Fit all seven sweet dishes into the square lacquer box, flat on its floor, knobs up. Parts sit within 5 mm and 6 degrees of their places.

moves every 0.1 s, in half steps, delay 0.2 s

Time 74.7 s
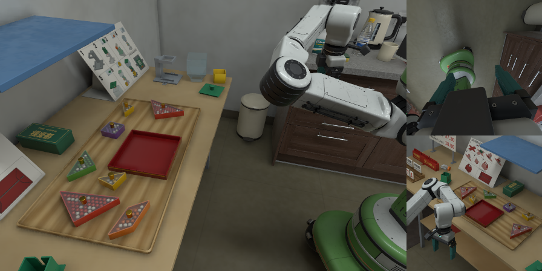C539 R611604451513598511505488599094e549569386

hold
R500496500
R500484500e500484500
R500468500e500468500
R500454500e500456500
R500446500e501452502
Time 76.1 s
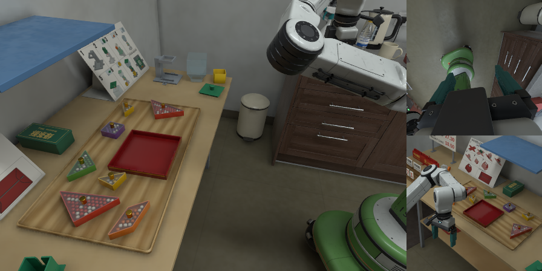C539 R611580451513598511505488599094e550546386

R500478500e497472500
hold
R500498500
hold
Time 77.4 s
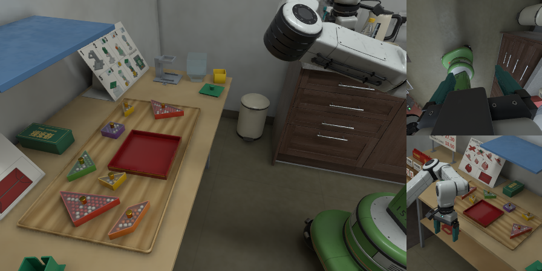C539 R606575453513599511505488599094e543540389

B530483501
B533481501
B536480500
B538479500
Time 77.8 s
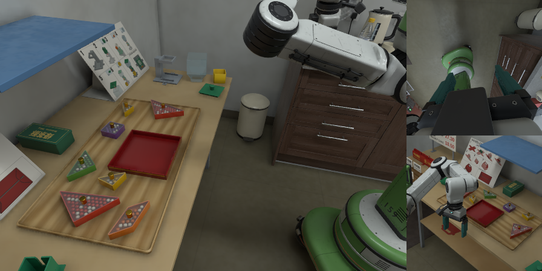C539 R593575458513598511505488599094e529540394

B540478500
B540477500
B540477500
B540478501
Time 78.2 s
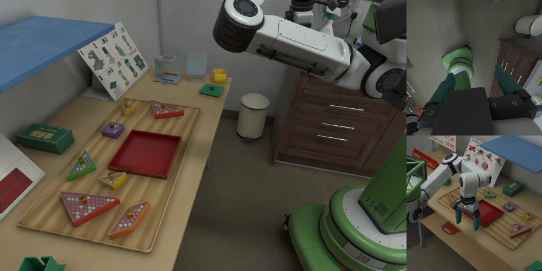C539 R575575465513598511505488599094e511540401

B539479501
B537479500
B534480500
B531482500
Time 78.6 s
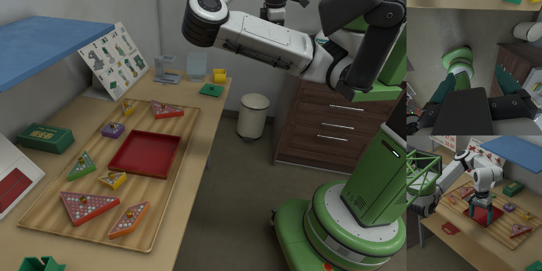C539 R557575472513598511504488599094e493540408

B528484500
B524487500
B520489500
B515491500
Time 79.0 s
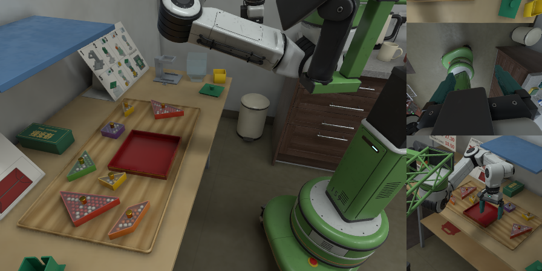C539 R542576478513598511504488599094e480540413

B510494500
B505497500
hold
hold
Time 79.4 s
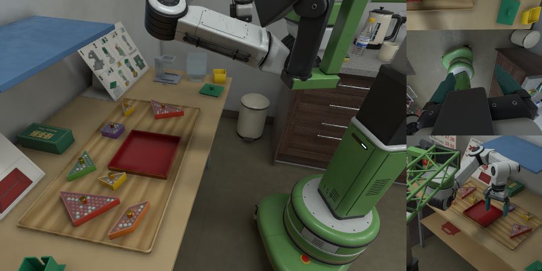C539 R536575480513598511505488599094e475540415

hold
R498500497500500500460
R485508486500496503460
R469516471499492506460
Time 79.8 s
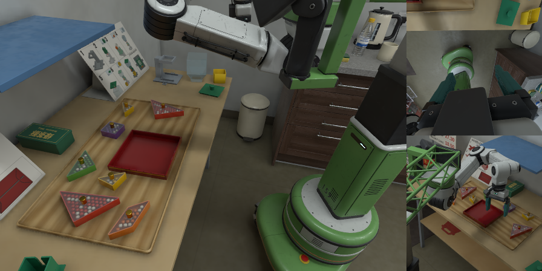C539 R536576480513599511504488599094e475540415

R450526452499488508500
R437532437497486510500
R426538430497484510460
R422540428497482512464
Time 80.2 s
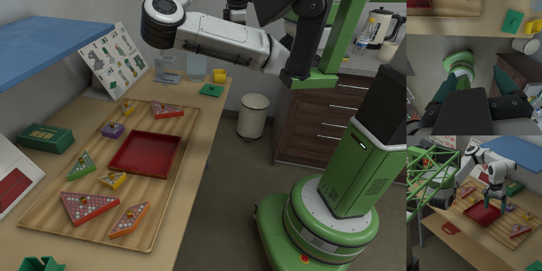C539 R526581471507599511497489599078e475545400

R423540425497480512500e533516379
R421540424495482514500e544500378
R420540422494482512500e549510387
R421540424494482512500e548526403
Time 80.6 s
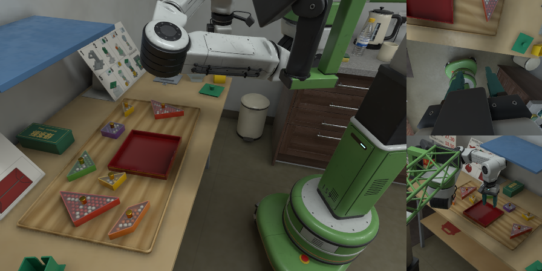C539 R510589455497599510485490598042e481550375

R421540424494482512500e549534414
R423540425494482512500e556514417
R421540424494480512500e562494422
R421538424494480512500e554516435
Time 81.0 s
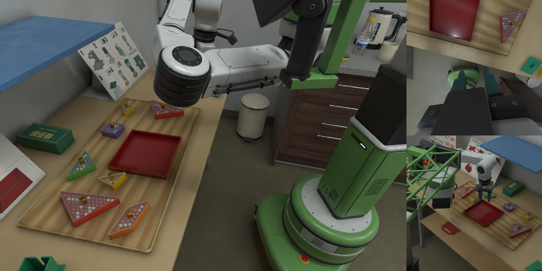C539 R493598439488599504473492596042e492555356

R422540424494482512500e542570449
R421540424494482512500
R423540423493482510500e538574467
R423538422491482512500e534556475
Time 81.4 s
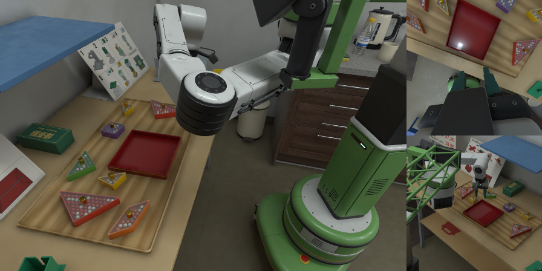C539 R476607423480598498460493592042e502564344

R422540424491480512500e532534476
R421538424491480512500e529516479
R423538425492482509500e523510483
R422540424492482509500
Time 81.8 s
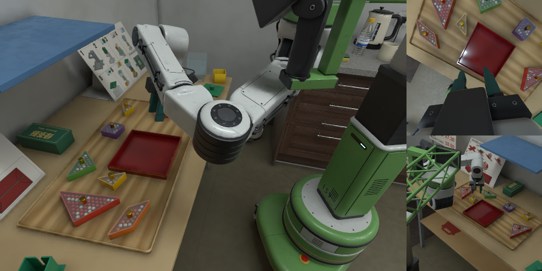C539 R460615406474596489448496586042e509573338

R421538424490482510500
R423538425490482510500
R423538425490482510500e498512504
R423540425492482509500e493510508
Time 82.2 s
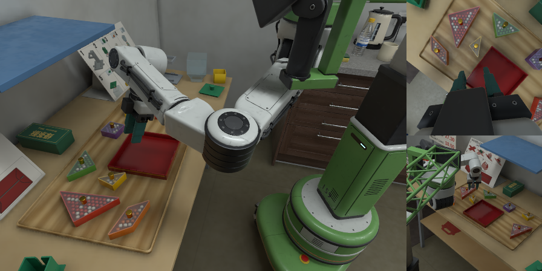C539 R444624389470593479438498578042e512576337

R423540425492482509500e487510512
R424542427490482510500e485526516
R431544434490484507500
R441546444492486506500
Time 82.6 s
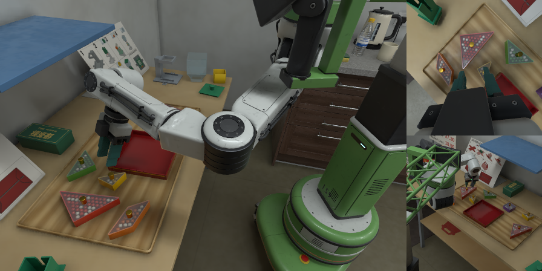C539 R428633373469590469428499569042e510579339

R456544460494490505500
R469540475496492505500
R483530490498496504500
R492522496
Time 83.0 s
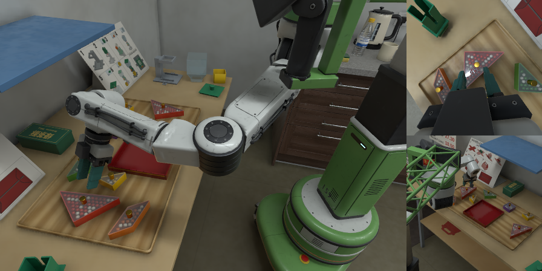C539 R418642363469587462422500563042e507584343

hold
R500502503
hold
R500500503
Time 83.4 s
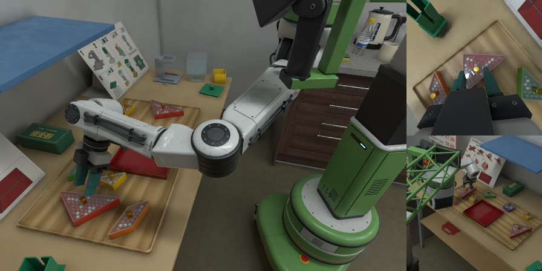C539 R417645362469587461422500563042e507586343

hold
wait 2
R493512498
R486526495
R487536492e493512510
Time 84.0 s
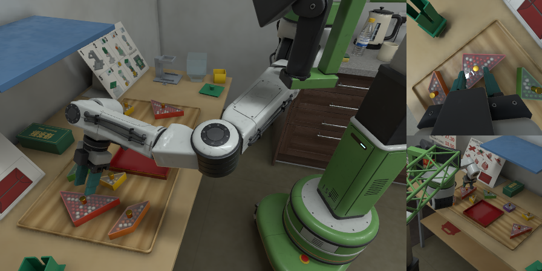C539 R417646362469587461422500563042e507586344

R490536490e496512508
R492530489e498512507
R494526492500500500460e499512506
R496516495500500500460
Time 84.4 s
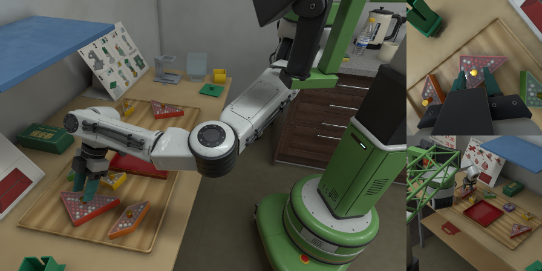C539 R414653361469587461422500563042e505589346

R498510497500500500460
hold
hold
R501498502500500500467
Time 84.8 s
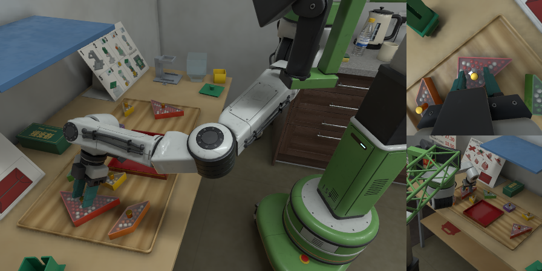C539 R413656359469587461422500563038e505590346

hold
hold
hold
hold
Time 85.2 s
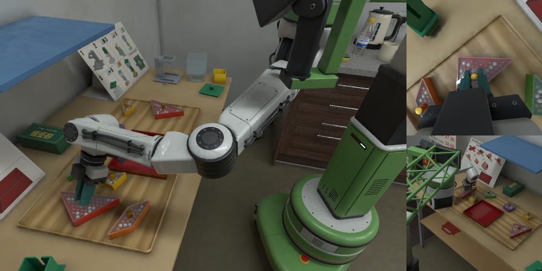C539 R414656359469587461422500563017e505590346

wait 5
R500498503
hold
hold
hold
R500476500
R500450500
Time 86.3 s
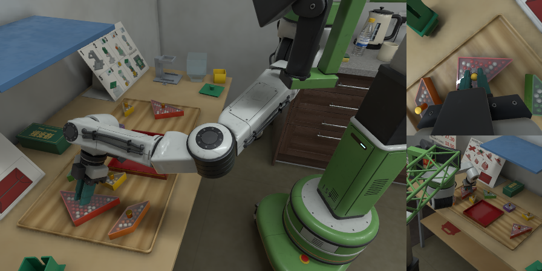C539 R413656360469587461422500563017e505590347

R504422502500504500500
R510410510500510500500e505450479
R523424525500522500500
R535450541500532500500
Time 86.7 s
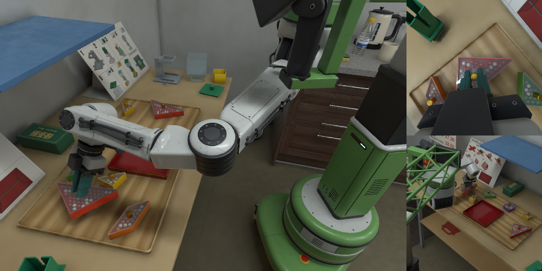C539 R414643361468587463424500565017e506583343

R541478549500538500500
R541490549500540500500
R541500549500540500500
R541500549500540500500e530498480
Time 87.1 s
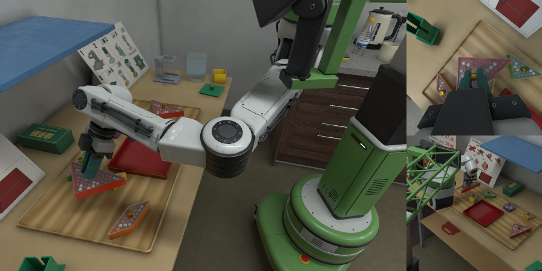C539 R422636370459587472444500583017e513581337

R542498551500538500500e529496481
R544496550500538500500e530494480
R544498550500540500500
R541498549500540500500
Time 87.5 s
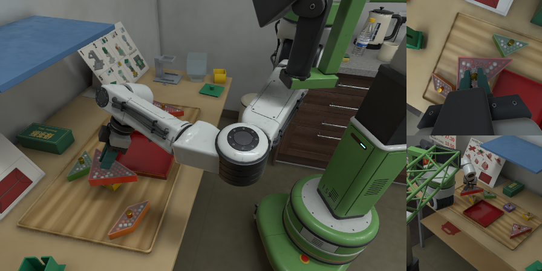C539 R431636381453587485469500595017e519581333

R542500551502540499500
R544500550500540500500
R545498551500540500500
R545496551500538500500e516492491
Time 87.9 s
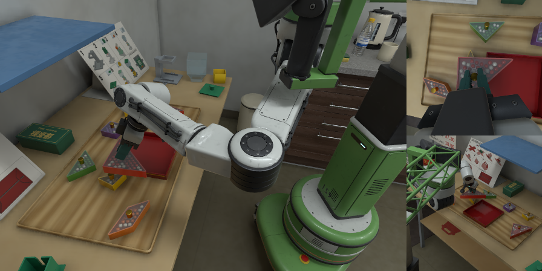C539 R440636391450587499499500600017e525581330

R544498550500538500500e514492492
R546498548500540500500e514492492
R547498550500540500500
R547498550500540500500
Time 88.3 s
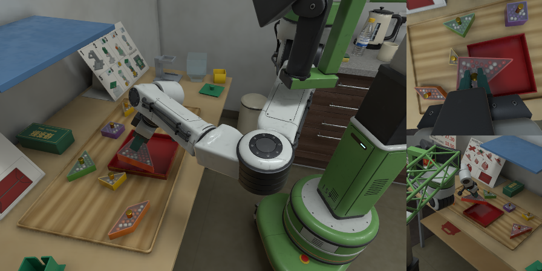C539 R450636402452587513527500596017e528580329

R546498548500540500500
R546500548502538499500
R543506545502536499500
R538514539500532500500
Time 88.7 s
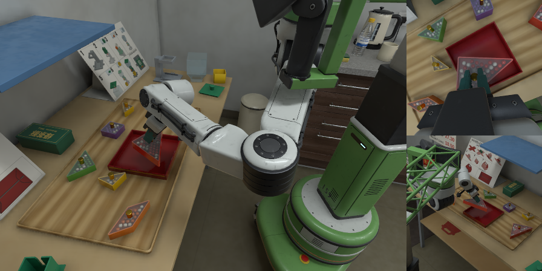C539 R459636412458587527554500584017e529580328

R529530529500524500500
R517540517500514500500e499518506
R508536507
R503522500
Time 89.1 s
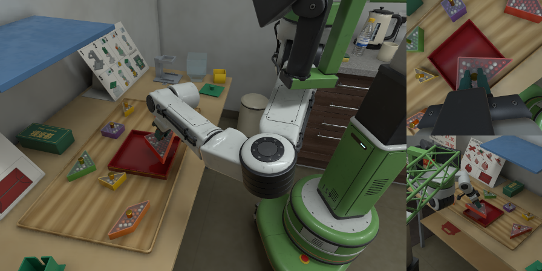C539 R465644419464587534568500573017e529583329

R500508500500500500500
R500502500
hold
hold
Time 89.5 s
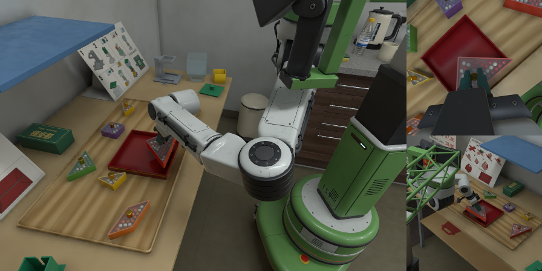C539 R465646419464587534568500573017e530585329

hold
R500500500
R500506500
R500516500
R502526499
R502528499
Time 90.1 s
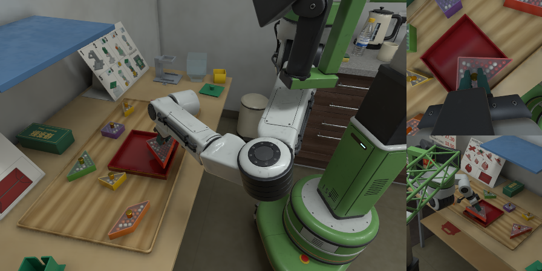C539 R465647419464587534568500573017e530586329

R502526499
R503520500
R503514500
R504508499
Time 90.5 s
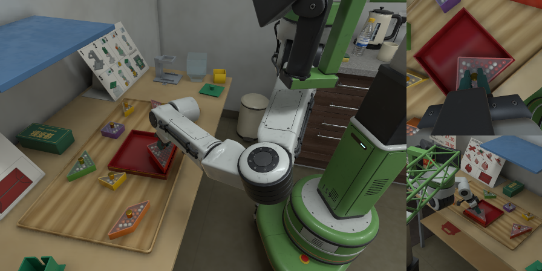C539 R466653419464587534568500573017e531590330

R502504499
R502502499
hold
hold
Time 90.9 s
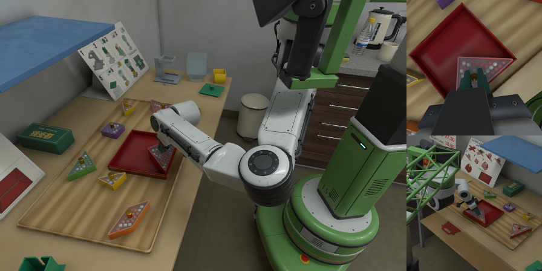C539 R466655419464587534568500573017e531591330

R501500502500502500514
hold
hold
hold
hold
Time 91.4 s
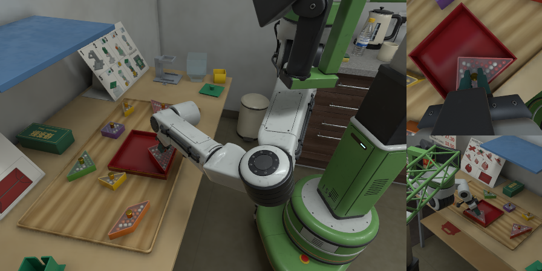C539 R466655419464587534569500572020e531591330

hold
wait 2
R500478500500500500511
R500454503
R497436517500508500500e474456499
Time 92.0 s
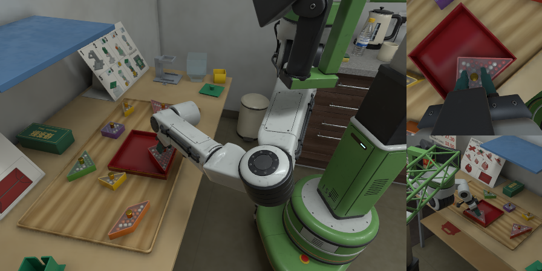C539 R466654419464587534569500572031e531590330

R495434534500516500500
R490452554500526500500
R491478572500536500500
R489496580500540500500
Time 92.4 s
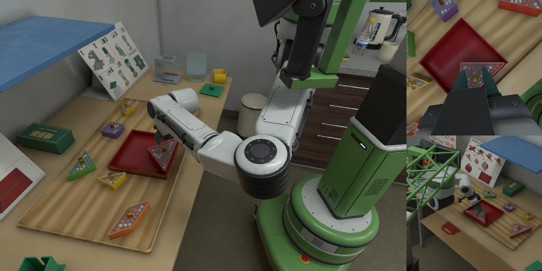C539 R465642424467587537574500567042e524582331

R489500580500538500500
R488500578500538500500e431502551
R490500577500540500500e435502553
R490500577502540499500e439506555
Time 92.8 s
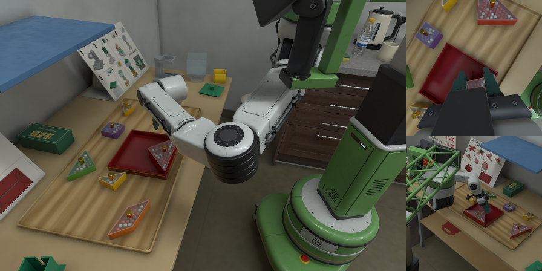C539 R463641440478587544590500544042e508582341

R490502577503538500500e442510560
R490502577501538502500
R491500576500538500500
R490500574500538500500
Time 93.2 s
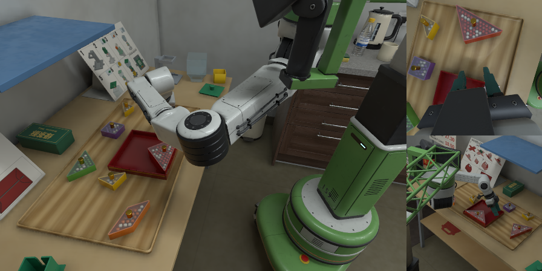C539 R461641456492587549599500516042e496584354

R489500575501538502500
R489502575501540502500e455506580
R490502574500538500500
R491504569500534500500
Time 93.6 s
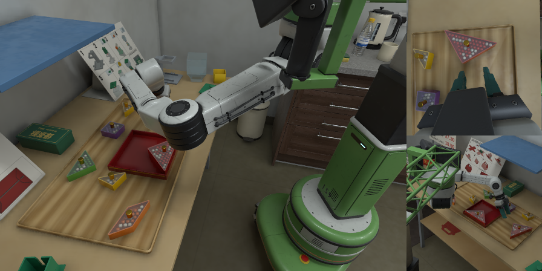C539 R458642472506587549599500487042e485587370

R492508560500532500500
R494510549500526500500
R496512538501520502500
R497514522501512502500
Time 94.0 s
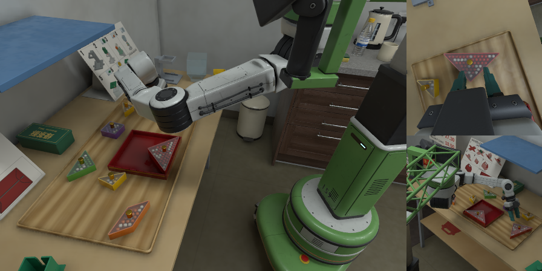C539 R456643486519587546593500463042e479588386

R497514510
R498510504
R500504503500500500500
R500500500
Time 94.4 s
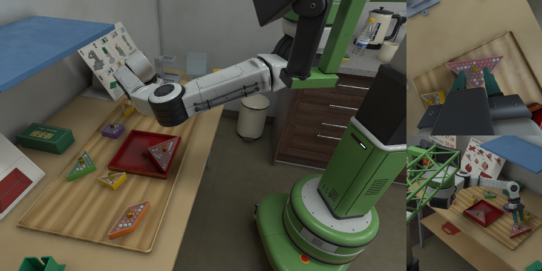C539 R456646491522587545590500456042e479590390

hold
hold
hold
R504512505e498498504
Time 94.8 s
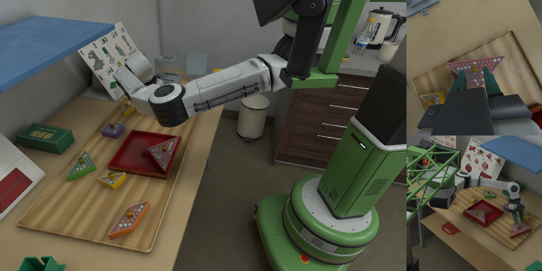C539 R456646491522587545590500456042e479590390

R506526508
R507534512
R507532512
R507528510498502501500
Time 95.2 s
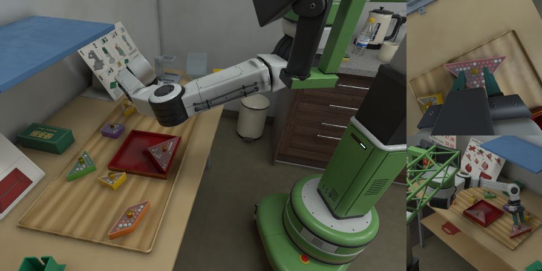C539 R457651492522587545590500456042e479592392

R505522506498502501460
R504514505500500500460
R501508502500500500460
R500504500
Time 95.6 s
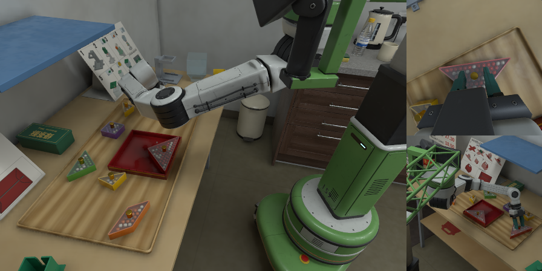C539 R458656494522587544589500455042e479595394

hold
R500500500500500500468
hold
hold
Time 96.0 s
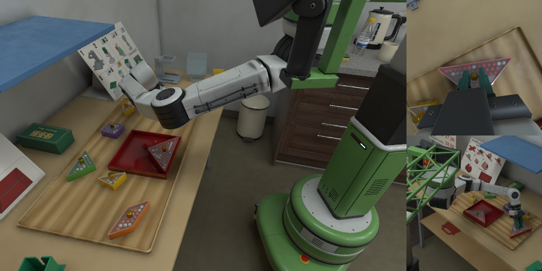C539 R458656494522587544589500455018e479595394

hold
R500476500
R500450500500498500500
R499420498500496500500e490454483
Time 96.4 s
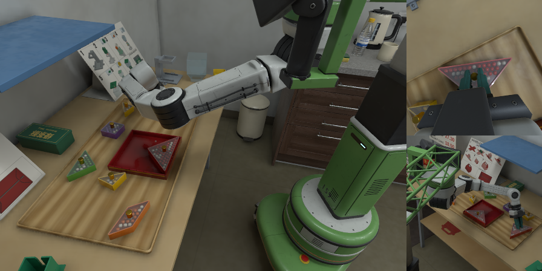C539 R457653494522587544589500455017e479594394

R500408493500490500500e489448478
R497422482500478500500e497454462
R494452472502468499500e506468451
R491476467502462499500
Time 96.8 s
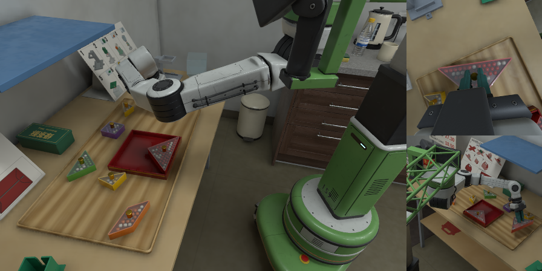C539 R457639492518587545593500463017e477585389

R491490467500460500500
R492498469500460500500
R492498466500460500500
R492498466500460500500
